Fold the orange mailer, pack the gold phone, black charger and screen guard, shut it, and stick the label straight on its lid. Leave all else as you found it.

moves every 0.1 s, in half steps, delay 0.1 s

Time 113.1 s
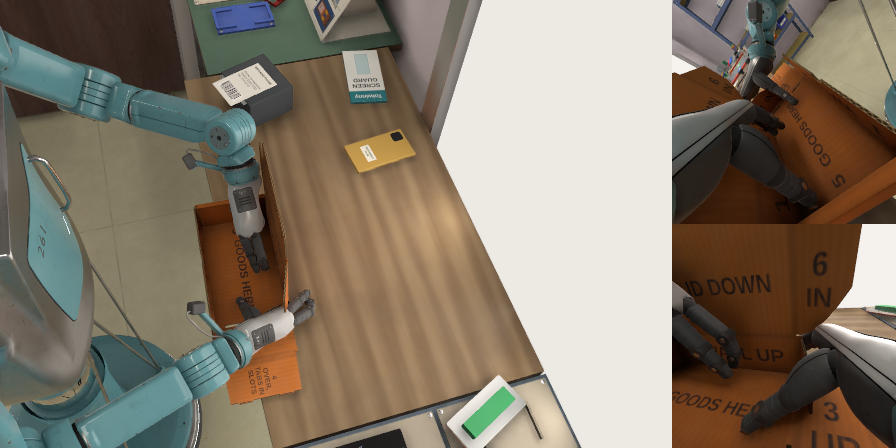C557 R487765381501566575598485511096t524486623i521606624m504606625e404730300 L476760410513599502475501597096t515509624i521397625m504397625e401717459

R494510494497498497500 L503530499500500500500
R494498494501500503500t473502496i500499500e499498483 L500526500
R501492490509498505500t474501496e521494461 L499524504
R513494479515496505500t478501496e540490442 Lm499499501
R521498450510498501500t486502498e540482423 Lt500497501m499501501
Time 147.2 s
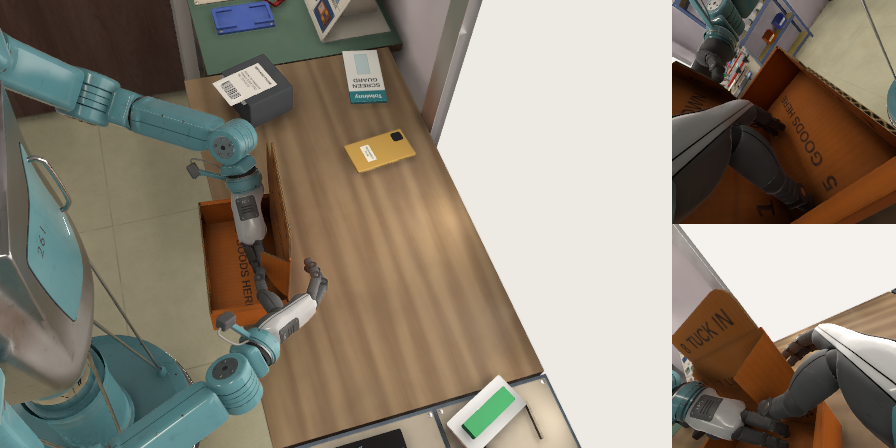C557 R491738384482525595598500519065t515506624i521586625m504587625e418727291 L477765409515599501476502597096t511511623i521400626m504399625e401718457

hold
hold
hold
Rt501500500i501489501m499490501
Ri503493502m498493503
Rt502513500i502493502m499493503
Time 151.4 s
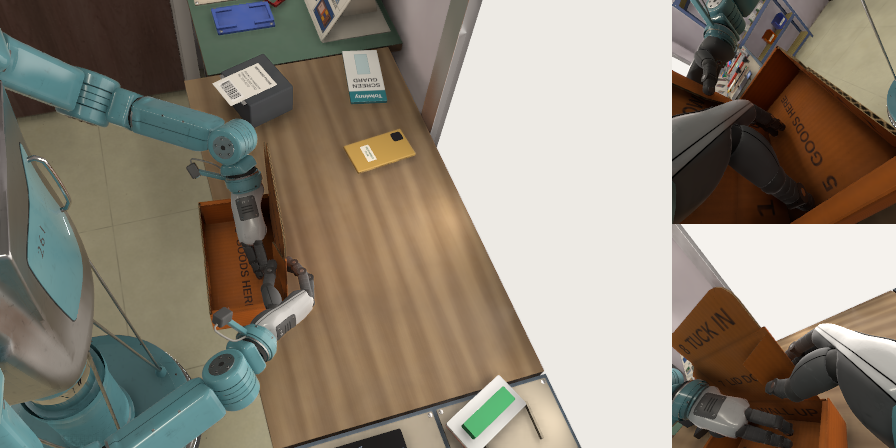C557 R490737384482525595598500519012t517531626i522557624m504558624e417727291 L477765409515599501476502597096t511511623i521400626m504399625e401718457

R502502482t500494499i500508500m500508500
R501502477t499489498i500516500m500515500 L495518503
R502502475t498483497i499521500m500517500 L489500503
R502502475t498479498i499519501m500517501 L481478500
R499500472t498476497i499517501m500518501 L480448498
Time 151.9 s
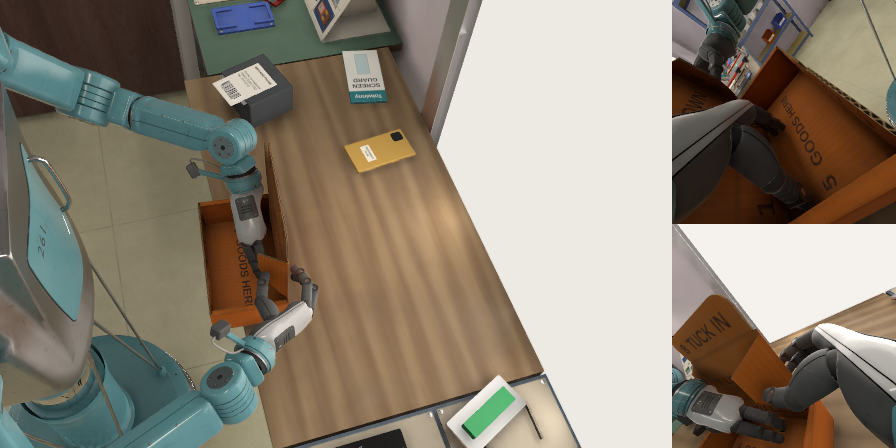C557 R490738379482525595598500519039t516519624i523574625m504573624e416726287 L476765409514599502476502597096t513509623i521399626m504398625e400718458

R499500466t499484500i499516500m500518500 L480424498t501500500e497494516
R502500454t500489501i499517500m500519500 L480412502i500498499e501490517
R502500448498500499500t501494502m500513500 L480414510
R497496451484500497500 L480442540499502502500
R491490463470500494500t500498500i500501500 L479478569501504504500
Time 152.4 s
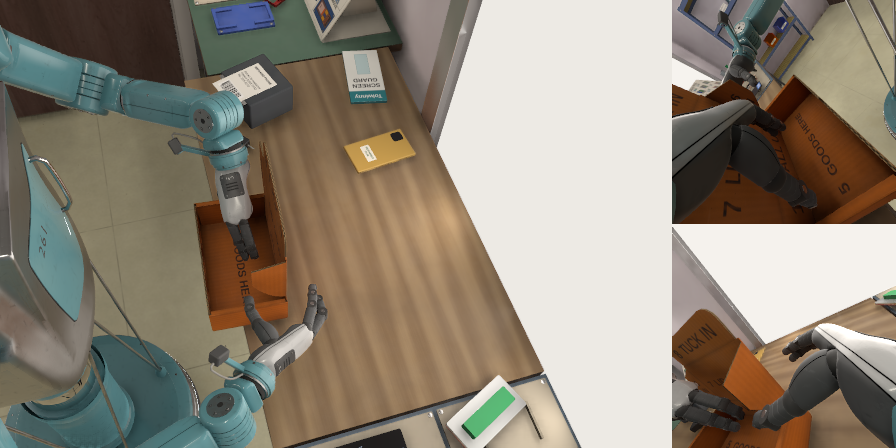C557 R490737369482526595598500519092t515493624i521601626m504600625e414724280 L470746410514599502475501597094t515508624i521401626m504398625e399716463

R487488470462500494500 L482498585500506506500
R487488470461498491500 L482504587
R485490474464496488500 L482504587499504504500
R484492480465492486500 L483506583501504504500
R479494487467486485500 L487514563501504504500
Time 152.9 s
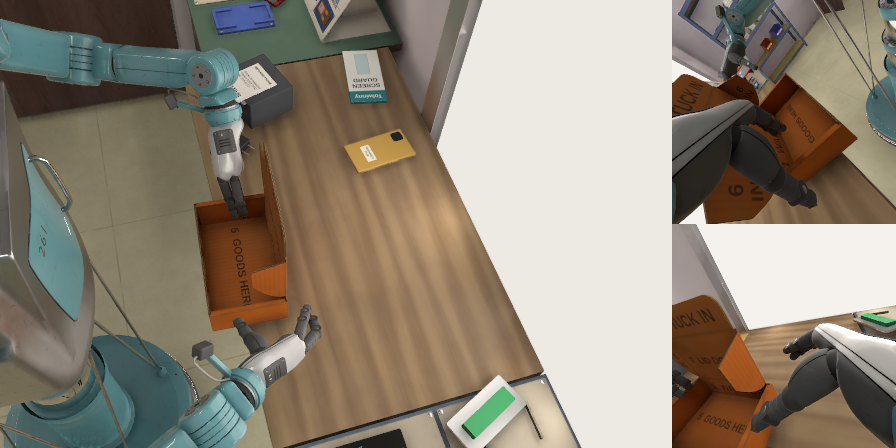C557 R487736359484555582598499520095t515492624i521602625m504602625e415718269 L465743431510599502479501598093t515508624i521402627m504398625e392710474

R477496492470482482500 L491526539
R475498498473480480500 L496526520
R474498502475478481500 L498522506
R473500506475476481500 L500518500
R475502506477474480500 L500520500
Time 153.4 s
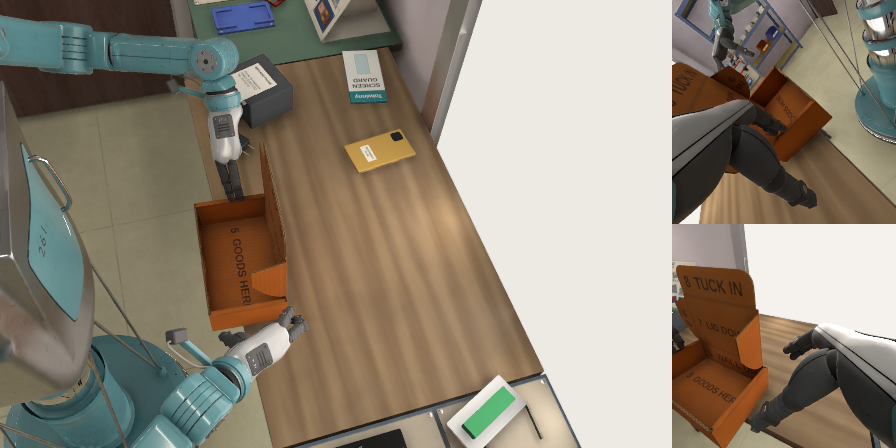C557 R481735357484578561593491536095t515492624i521602625m504602625e418714265 L463748440509600501481500598093t515508624i521402627m504398625e389708477

R474502508480474479500 L500524500i500495498
R476504509481476481500 L500528500
R485502506487484489500 L497528501
L497526501i501497499m500500501
hold
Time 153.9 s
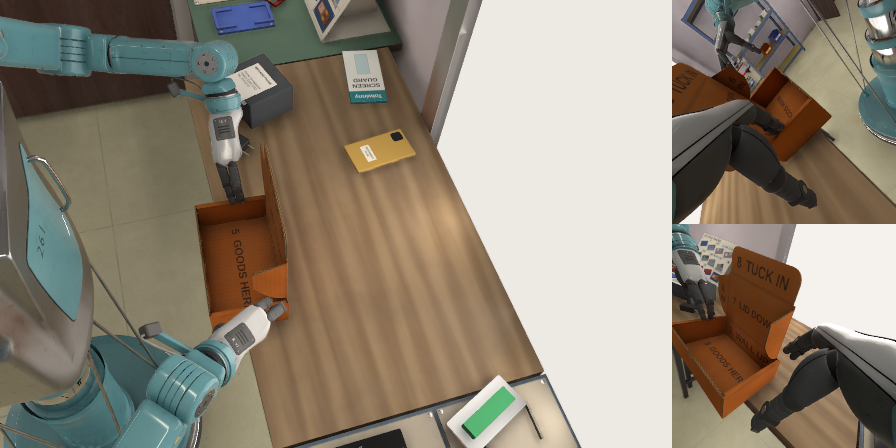C557 R475736358487590543581484557095t515492624i521602625m504602625e423712263 L463750440510599498481504598096t515508624i520398625m504397625e388709477

hold
Li502499499
Lm501502501
R504500501 Li502500499
Li501500499
R501500503 Li501500499m500502501
Li501499499
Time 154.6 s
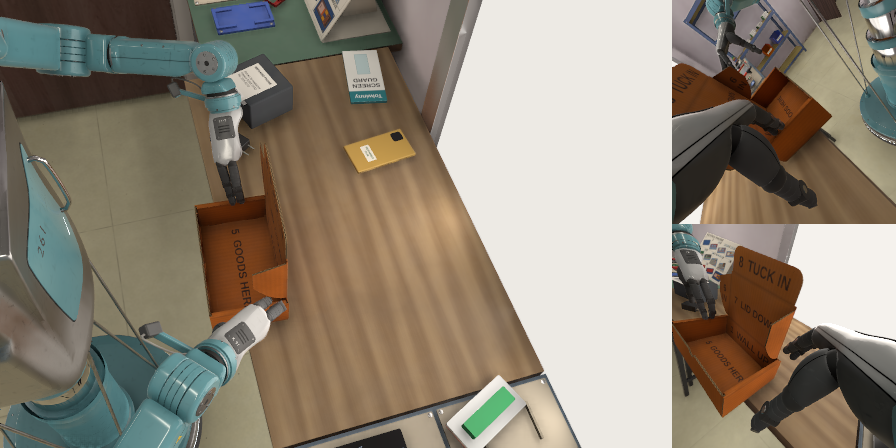C557 R475736358487590542581485557095t515492624i521602625m504602625e423712263 L463750440510599497481505598096t515508624i521397625m504397625e388709477

Li502498498
R500500500499498497500 L497518501t500494500i501499499m500504500
R491502503492488491500 L497494501509500505500t500489501i500506500m500509500
R480504508484480484500 L497470503506496506500t500486501i500510500m500512500
R473502510479474480500 L499458510497488509500t500493500m500500501
R471502511479474480500 L498462518485478512500t500496500i500509499m500495500
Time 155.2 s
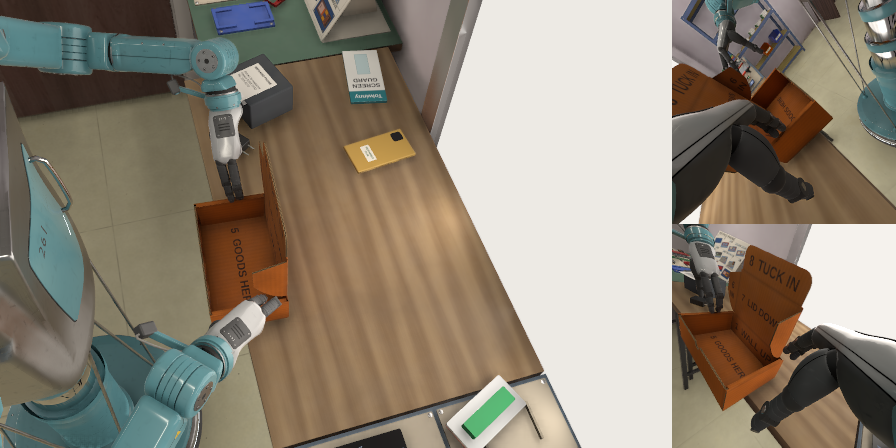C557 R473737359490593536575483564095t515492624i521602625m504602625e425712263 L463747440508600499480503598080t515499624i521404626m504405625e389708478

R472506514481472481500 L497474522479474514500t500497500i500505500
R475506517481472481500 L497484522476472515500i500505500
R479506520482472479500 L499488523476474515500t500493500i500503500m500503500
R479506525484470480500 L499490523476474515500t500499500i500502500m500502500
R483506532485468482500 L501492522477474513500m500507500
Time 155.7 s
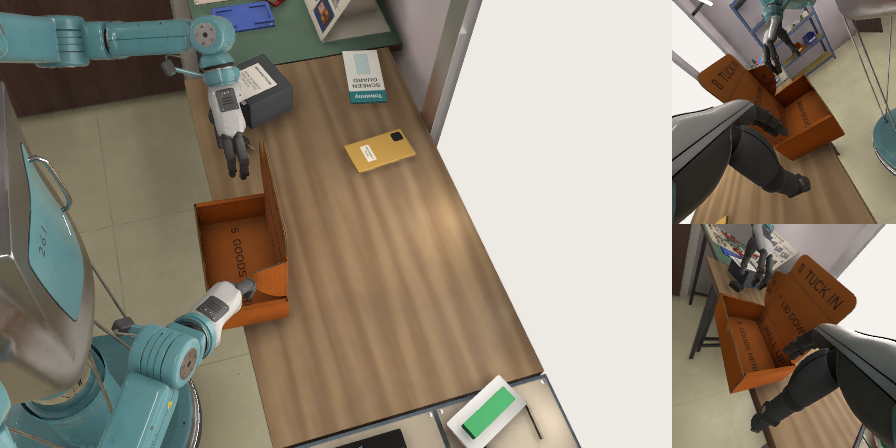C557 R466738362501598517553485583095t515492624i521602625m504602625e430712267 L462740445498598481458516589071t515492625i521413625m504400625e386707480

R487508538486466485500 L503492522477474513500m500511500
R493510546490466486500 L506494521476474515500t500493500i500505500m500502500
R496510551492466487500 L508494520476474515500t501482499i500511500m500502500
R497510554492464487500 L513496519476474515500t500501500i500499500m500504500
R499510554492464487500 L517496518476476515500
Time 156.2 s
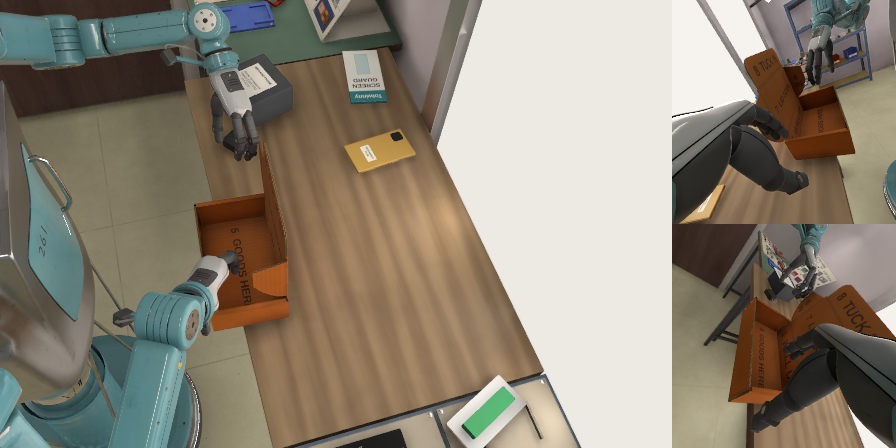C557 R464740372512599508523489597095t515492624i521602625m504602625e440715277 L463737450492591459435527571057t515486625i521419625m504408625e384707480

R499510554492464487500 L520498517474476515500
R501512553492464487500 L522498518474476515500
R503526554494466487500 L524500516475476517500
R506542551493472489500 L527502515475476517500
R511560535496482494500 L527502515475476517500t500501500
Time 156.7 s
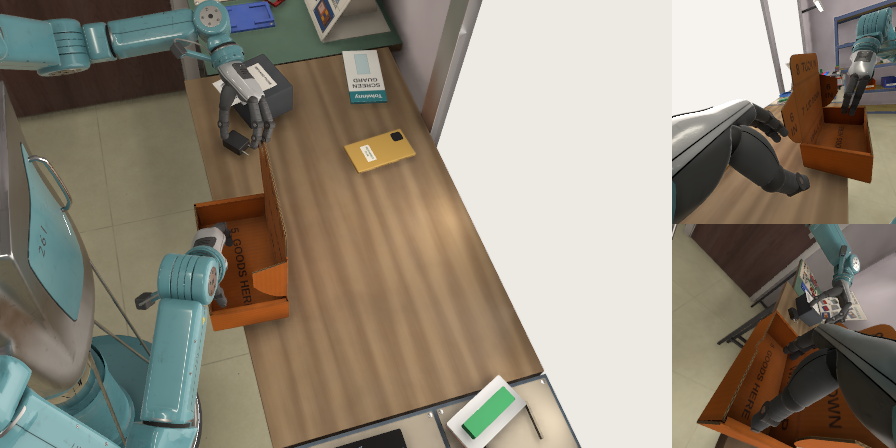C557 R464744387522597506489496599095t515492624i521602625m504602625e449715291 L468736454491577437417530548063t515492625i521414625m504413625e386709478

R516570520 L527502513476476515500
R522566511 L528502511476476515500
R525554508 L528502509475476517500
R523544506 L528504509473476517500
R520536504 L530504506474476515500
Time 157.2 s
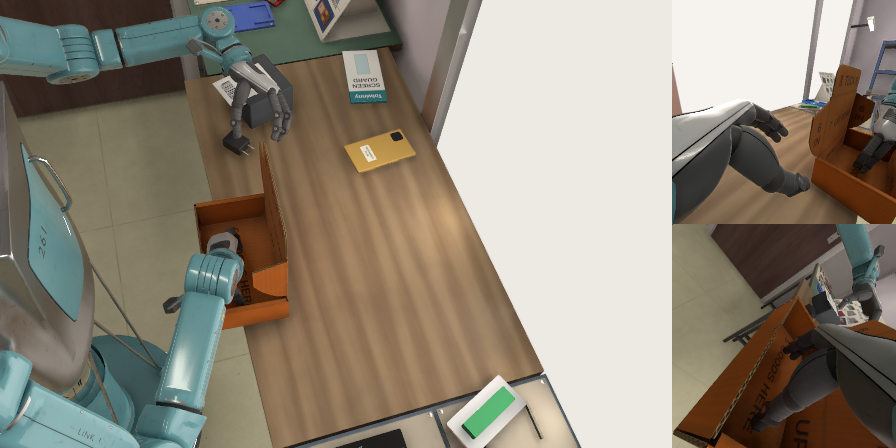C557 R469760393524597506481499598095t515492624i521602625m504602625e449717297 L476736457497559420405524521064t515492625i521414625m504413625e390710475

R510530501 L532504500476476515500
R503526499 L533506496475476517500
R499524496 L537508491475478517500
L541510484475478517500
Rt502504501m500499500 L543510472476478515500
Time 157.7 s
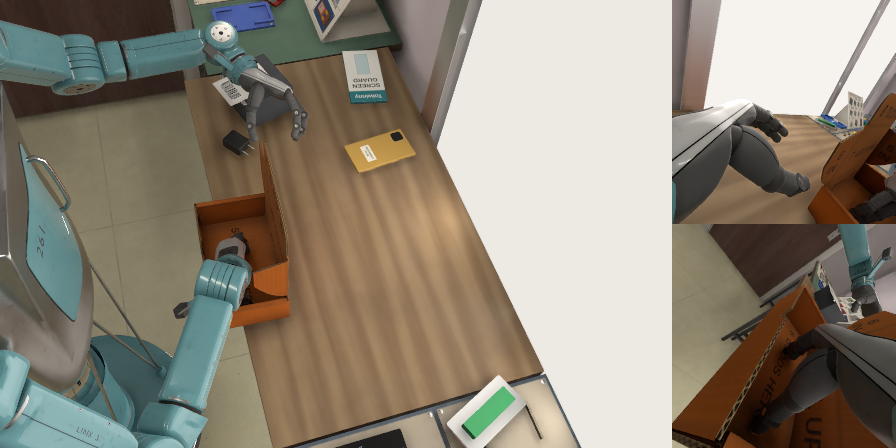C557 R472765394525597507481498598096t514490624i520601626m504602625e449717298 L484736456508539408401511496064t515493625i521414625m504413625e393712471

Rt502508502i501498501m500498500 L538508460479478514500
Rt502512503i501495501m500497500 L529504451487486508500
Rt502509502i501496501m500498500 L519502449
Rt502507502i501497501m499500500 L510502470
Rt502506502i501497501m500501500 L503502491500500500500
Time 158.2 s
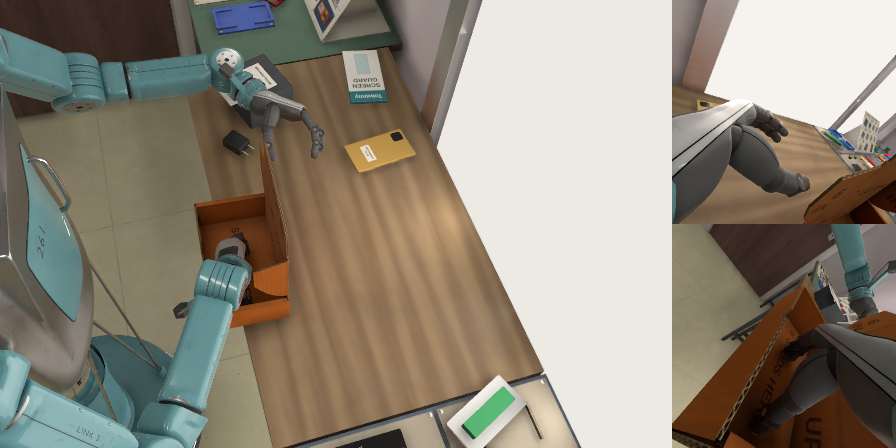C557 R472765394525597507482498598096t514490624i520602625m504599625e449717298 L493737445518526405402500481064t515493625i521414625m504413625e394717464

Rt502505502i501498501m500502500 L502502501
Rt502504501
hold
Rt502507502i501497501m500499500
Rt502506502i501498500m500499500 L504504501
Rt502505502i501499500m500501500
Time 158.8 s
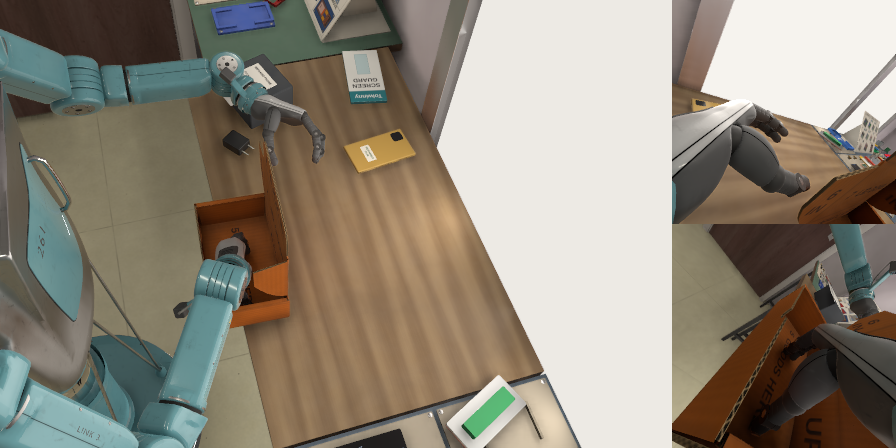C557 R472765394525597507482498598096t513489623i520601626m504601625e449717298 L493737444518526405402500481064t515493625i521414625m504413625e394717463

R502522494m500501500
R502522494t502508502i501498501m500499500 L502502501
Rt502510503i501497501
Rt502513503i501495501m500498500
Rm500498500 L487502500500496500500
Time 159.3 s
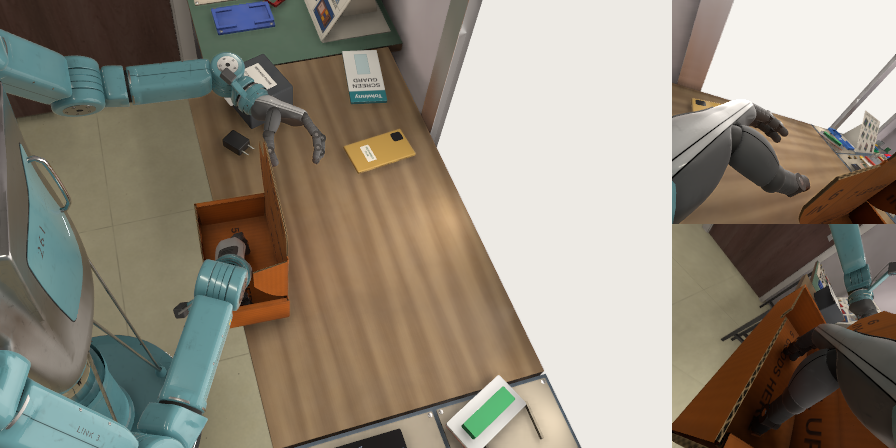C557 R472765394525597507481498598096t513490623i520601626m504600625e449717298 L494738444518526405402500481064t515493625i521414625m504413625e394717463

Rt502511503i501495501m500499500 L460504501500492500500
Rt502509502i501496501m500501500 L446504499500492500500
Rt502507502i501497501 L452504493
Rt502505502i501498501m500502500 L465504486
L470504482
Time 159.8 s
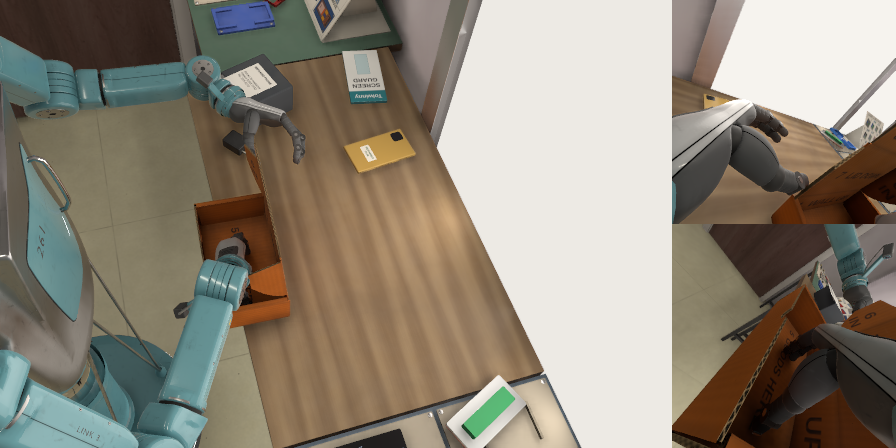C557 R472765394525597507481497598096t513490624i520602625m504600625e449717298 L483738443523526406403500476061t515489625i521414625m504413625e382720463

Rt502503501i501499500 L476504477t500505500
Rm500501500 L480506470
L486504466499500502500t500508499
Rt503504501i501500500 L493502464t500508499
Rt503508502i501498500m500499500 L501498465t500508499
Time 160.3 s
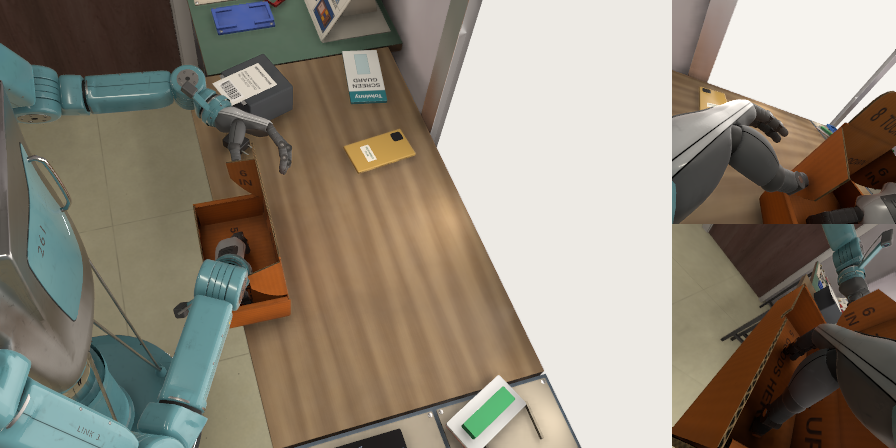C557 R472765394525597507481497598096t512489623i520600626m504601625e449717298 L478739436523526406403500476062t515491624i521414625m504413625e374722461

Rt503512503i501496501m500498500 L509496467
Rt503509503i501497501 L513496468t501504500
Rt503507502i501498500m500500501 L514500469
Rt503506502i501499500m500501500 L515500473t501500501
Rt503505502i501500500 L518500477t501499501
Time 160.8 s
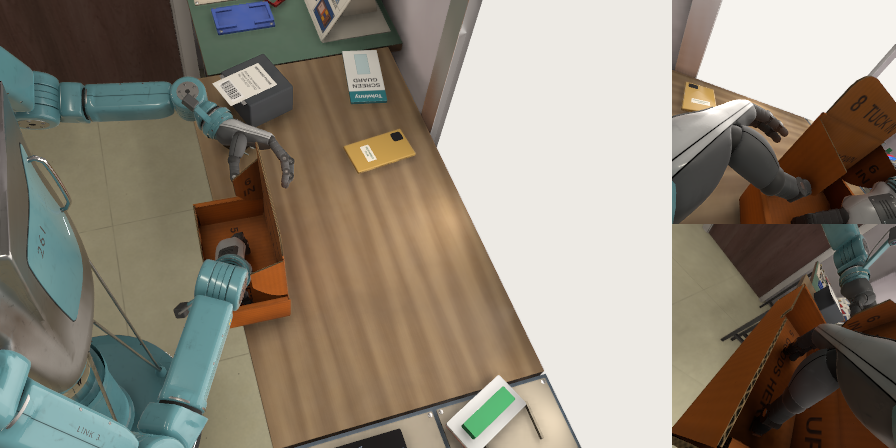C557 R472765394525597507481497598096t512490623i520601626m504600626e449717298 L480738428523526406403500476069t515497624i521414625m504413625e374723459

Rt503504501 L516500476t501497501
Rt503506502i501499500 L507500473t502496500
Rt503510503i501497501m500499500 L501500477
Rt503508502i501498500 L502502488t501496500
Rt503508502i501497501
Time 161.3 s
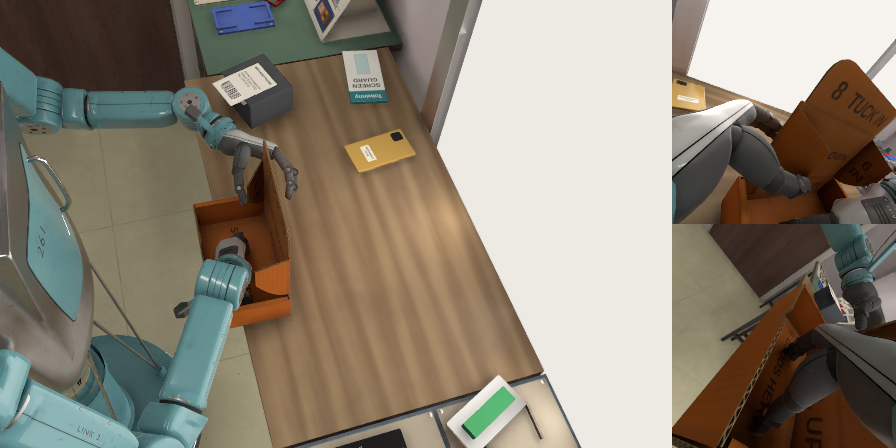C557 R472765394525597507481497598095t512490624i520601626m504600625e449717299 L482738422523526406403500476066t516495624i521414625m504413625e376724457

Ri501497501 Lt501497500
Rt503507502i501498501m500501500 Lt500497500
Rt503505502i501499500 Lt500499500i500512500m500511500
Rt503504501 Li502507502m499507503
Rt503503501i501500500m500501500 Lt501487501i502507502m499507503
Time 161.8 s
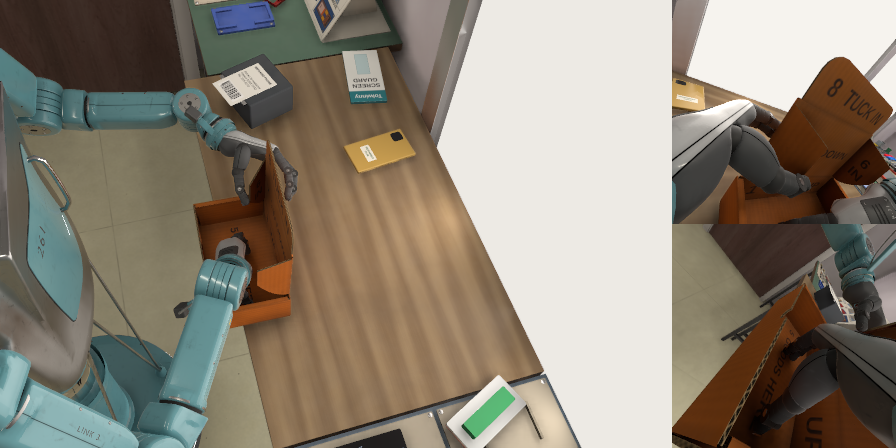C557 R472765394525597507481498598095t512490624i520601626m504601625e449717299 L482738422523526406403500476059t516493624i521420626m504418626e376724456

Rt503504501i501500500 Lt502482500i501507501m499507502
Li500507501m500509501
Li500507501m500510500
R502522494496500501500 Li500507500m500510499
Lt500495500i499510499m500511498
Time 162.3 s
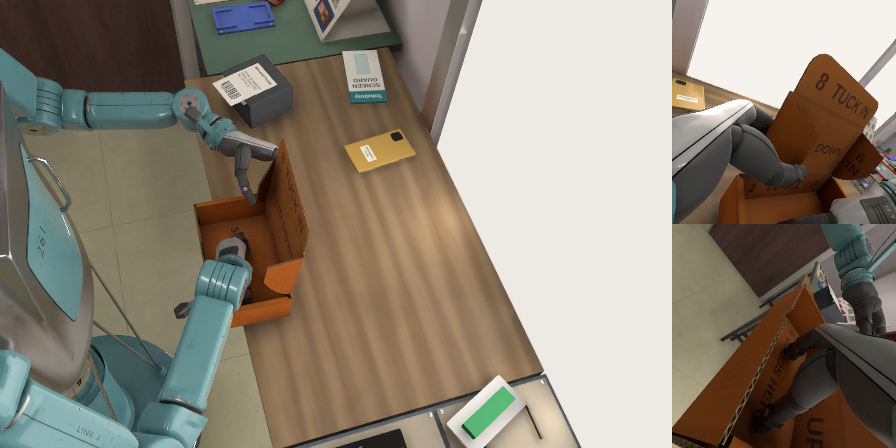C557 R472765394525597507481497598096t512490623i520601626m504601626e449717298 L482738421523526406403500476035t518480625i523429628m503430629e376724456

R501522492t503504502 Li499511499m501511498
Li499511498m501511497
Rt503503501i501501500 Li499511497m501511496
Rm500501500 Li499513496m501512495
Li499511496m500512495
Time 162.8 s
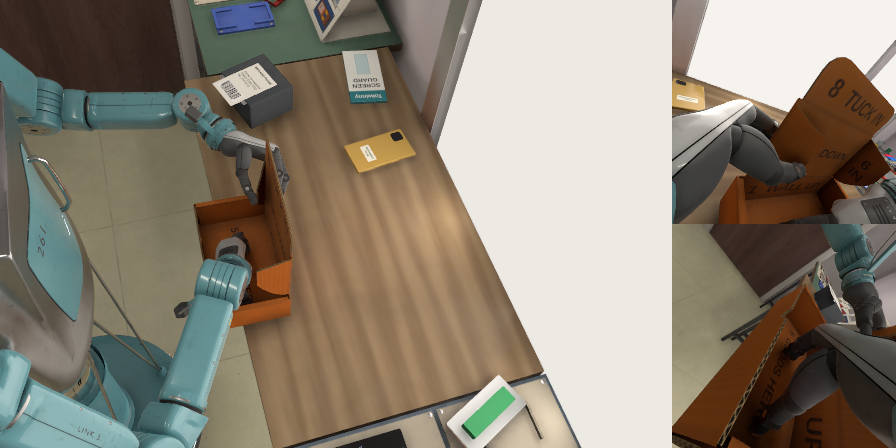C557 R472765394525597507481498598096t512490623i520601626m504601626e449717299 L482738422523526406403500476020t517478625i521443626m504444626e376724456

Lt500493500i499509497m500510496
Lt501483499i500504499m500505498
L499500502t502474493i501497501m501500499
Li501491503m501494501
Li501490503m501491502
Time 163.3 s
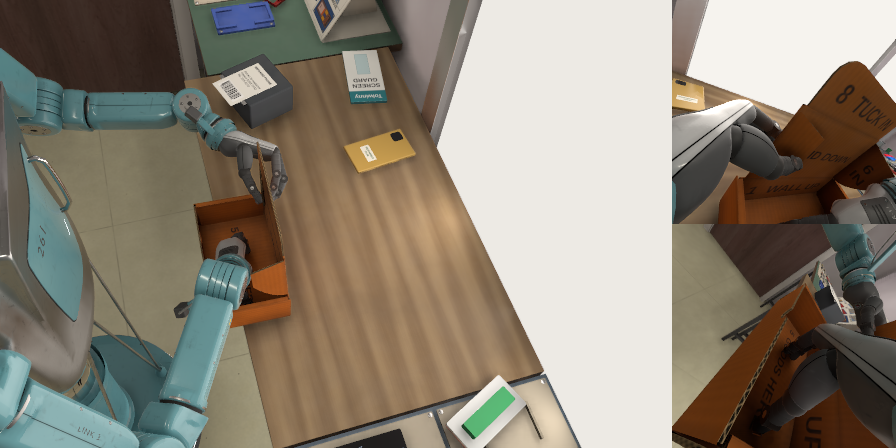C557 R472765394525597507481498598096t512490623i520602625m504602626e449717299 L482738422523526406403500476005t518467624i521447625m505447625e376724456

Li500491501m501493501
Lt501490496m500497501
Li499500499m499504499
hold
hold
L501502503500498500500t501497499i500501500m500503499
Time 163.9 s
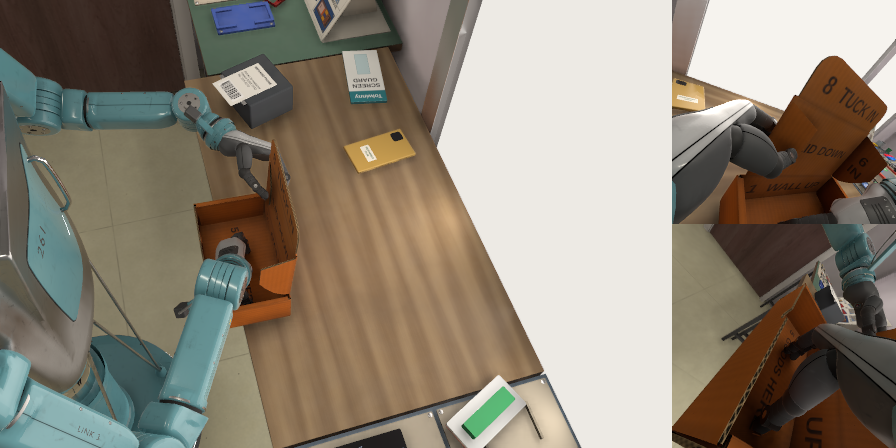C557 R472765394525597507481498598096t512490623i520602625m504602626e449717299 L482738422523526406403500476004t519457620i521436627m504438627e375724456

L501502504t500499500i500499500m501500500
L500502506500498500500t500501500m501499500
L497502509i500498500m500498500
L494502513t500502500i500497500m500497500
L493502515i500496500m500497500
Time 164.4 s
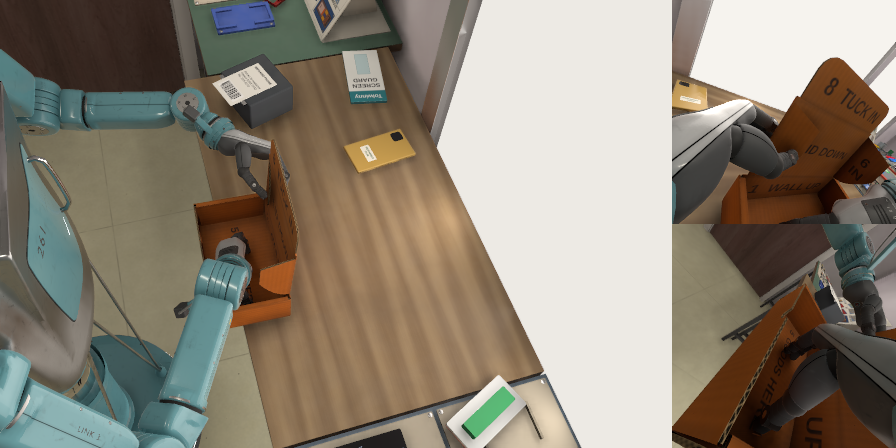C557 R472765394525597507481498598096t512490623i520602625m504602626e449717299 L481738423524526407403500475008t518459621i521435627m505437627e374724456

L492502516t499509501i500494499m500492499
L494502519t498520502i500491499m500490498
L492502523t497530502i500488499m499485498
L492502525t497535500i500485500m499485499
L489502526t498527499i500484500m499484500
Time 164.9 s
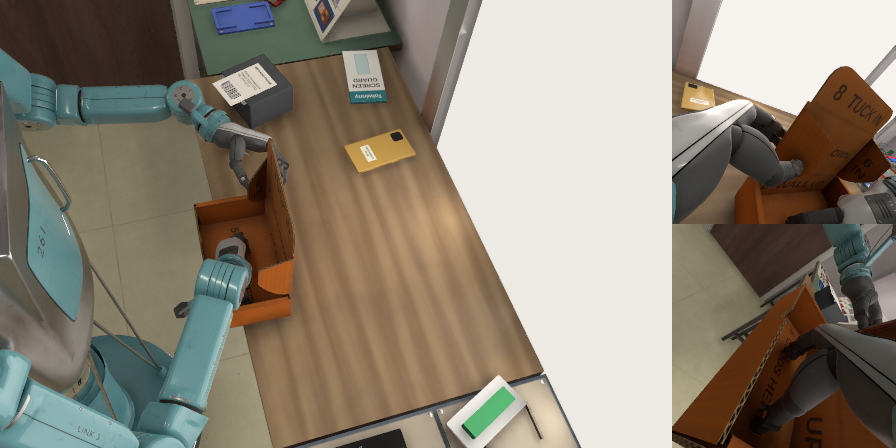C557 R472765394525597507481498598096t512490623i520602625m504602626e449717299 L479738427524526407403500475031t517473623i521427626m505427626e372723458

L487500532t499517500i500483500m500484500
L484500543t500511500i500483499m500483500
R502520494 L482500549502500501500i500489499m500486499
R502508494498500499500 L482498547513500504500i500495500m500491500
R506494496499498497500 L484492541527500509500i500497500
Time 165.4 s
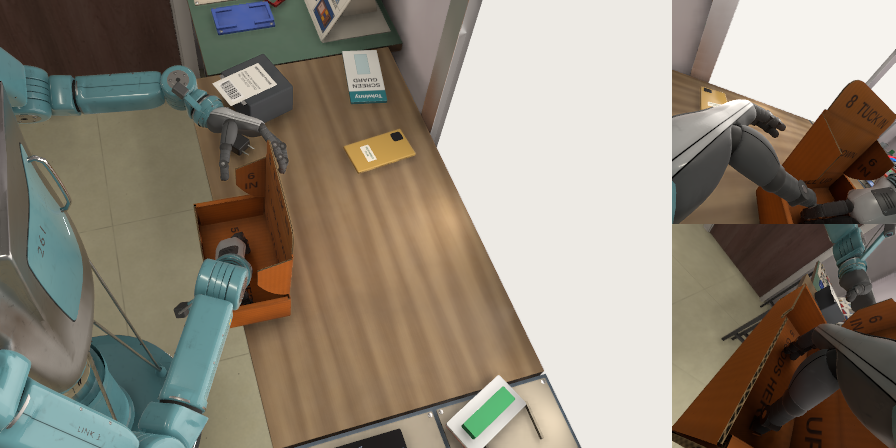C557 R472765394525597507481498598096t512490623i520602625m504602626e449717299 L474737437524527407403500475095t515509624i521399625m504399626e369722461

R519490500500492487500 L486488535533500509500t500501500m500499500
R531492502502486475500 L484488535535500509500
R537494504504482468500t500499500 L484490535535500509500
R539496502504482470500 L483490532534502507500
R541498497501488477500 L482492528534504507500
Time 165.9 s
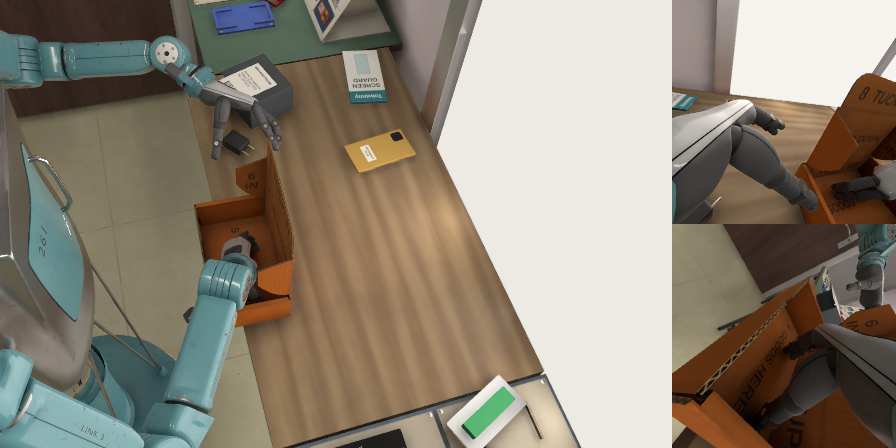C557 R478763394539591510472501596095t515492624i521602625m504602626e451715298 L470736448521554418403500474096t515511623i521398625m504396625e364713474

R541500490501492485500 L479494525535504508500
R540500494 L478496522535504508500
R542500501501498498500 L477498520534504507500
R548500507 L475498519534504507500
R558500509 L473498517535506508500
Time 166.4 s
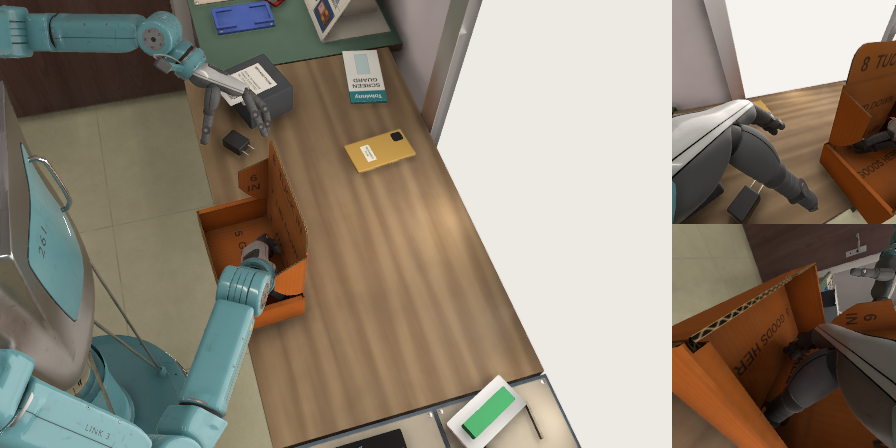C557 R489763394549586514466504594096t515491624i521602625m504602626e456712297 L464735455515578439403501478096t515511623i521398625m504396625e361704483

R568502510500498500500 L472500514535508508500
R574502512 L473502512534508505500
R577500511500498500500 L473504510534508505500
R578500511 L472504510534508507500
R578500511500498500500 L469504511534508507500
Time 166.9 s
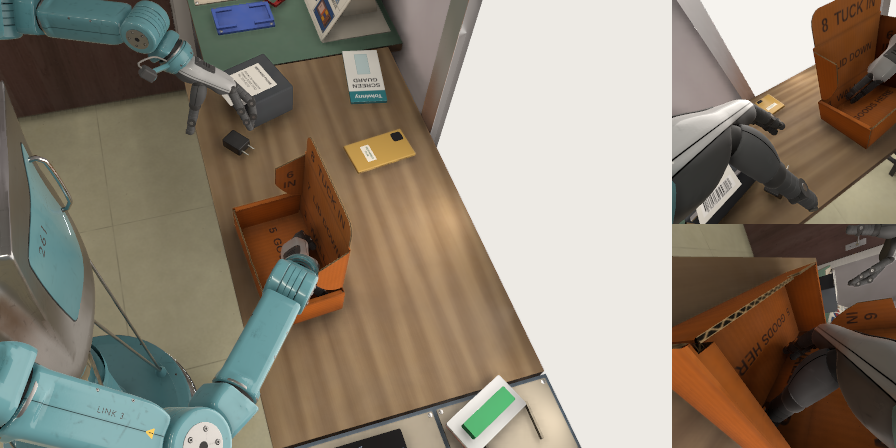C557 R507763396549586515464504593096t515491624i521602625m504602626e464706305 L457736460507594467401502484096t515511623i521398625m504396625e358697487

R576500512 L471502511534508507500
R570500511501498498500 L472502510534508505500
R565500509 L473504510532506504500
R554500507 L484504505520504504500
R542502506498498499500 L493500502508502503500
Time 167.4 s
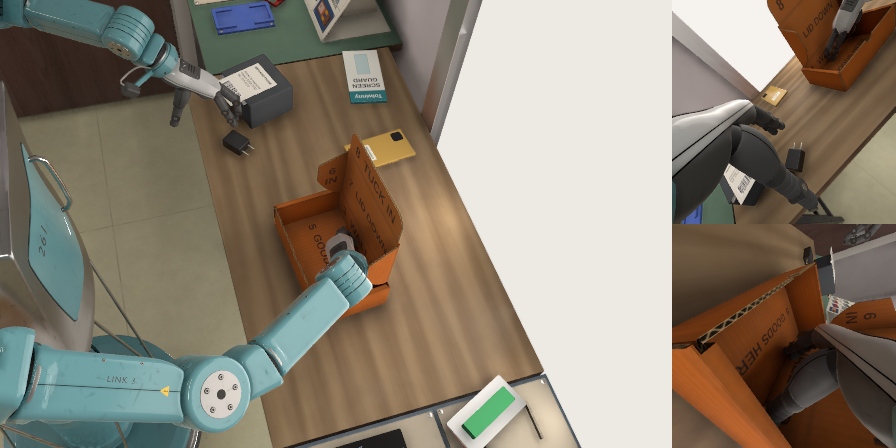C557 R527763399548586516463503593096t515491624i521602625m504602626e468699321 L449737464501600497400501491096t515511623i521398625m504396625e356692490

R523502501
L500500500
R501502498
hold
hold
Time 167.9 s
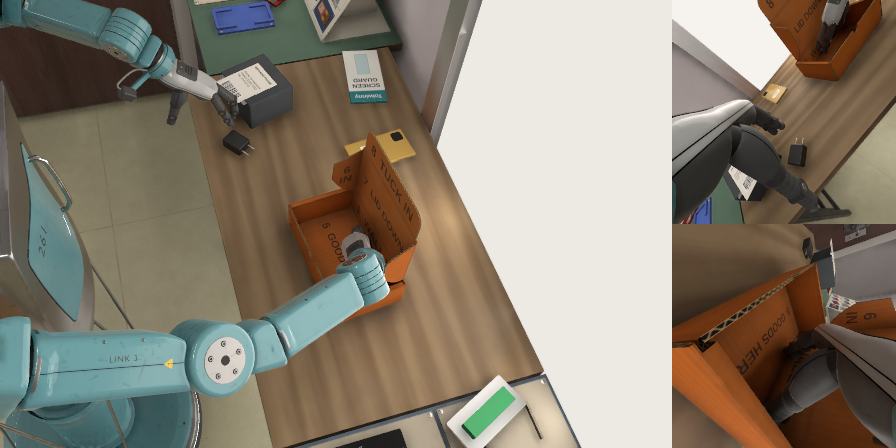C557 R532763400548586516462504592096t515491624i521602625m504602626e469696329 L448737464500600500400500492096t515511623i521398625m504396625e356692490

hold
hold
R498500499
R496500499 L498498499
hold
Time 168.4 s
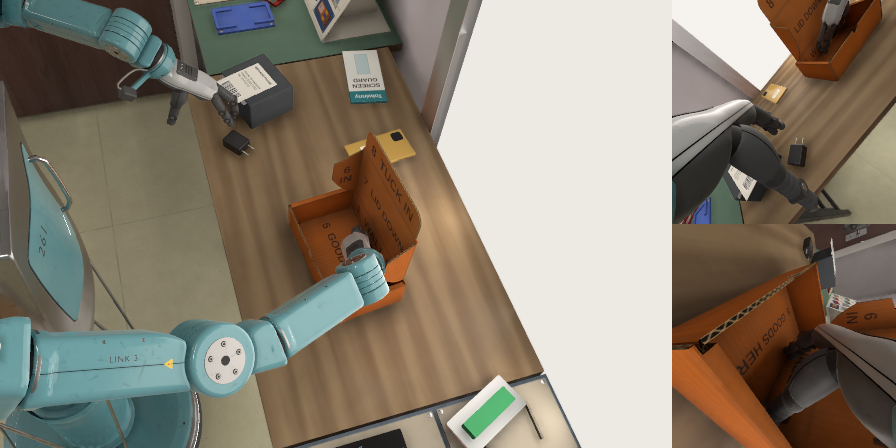C557 R532763400549586516462504592096t515491624i521602625m504602626e469696329 L448737464500600500400500492096t515511623i521398625m504396625e356692490

hold
hold
R494476498
R485448493
R473426485
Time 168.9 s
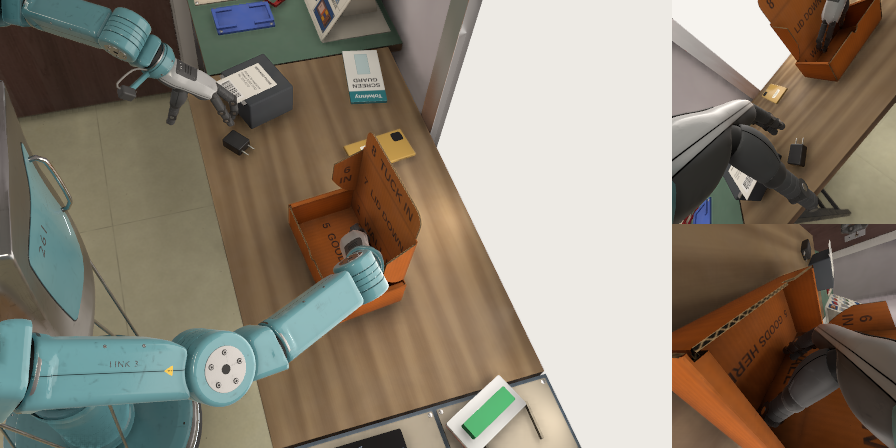C557 R531759400549586516462504592096t515491624i521602625m504602626e469696326 L448737464500600500400500492096t515511623i521398625m504396625e356692490

R462418481502502501500
R458416475501506503500
R462422468503514505500
R471446459505522510500
R478474453506530513500
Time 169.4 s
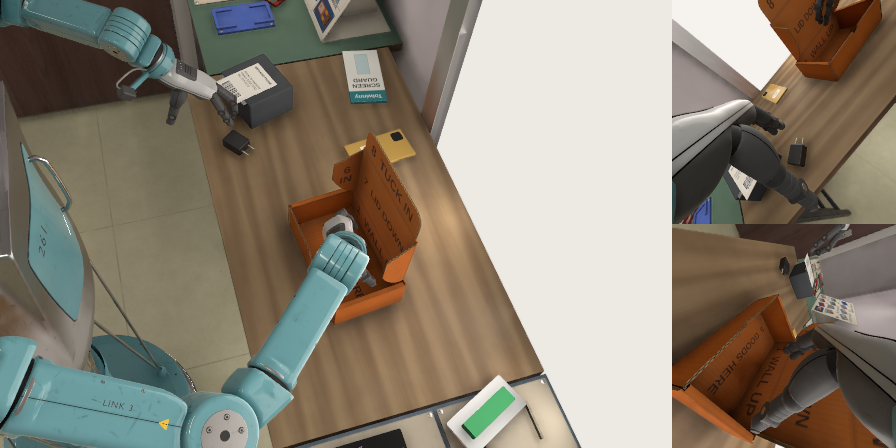C557 R522739393548587513469503595096t515491624i521602625m504602626e472694305 L448737464500600500400500492096t515511623i521398625m504396625e356692490

R483490450506534513500
R483496450506534513500
R483496450506534513500
R483496450506536513500
R485494449506536513500
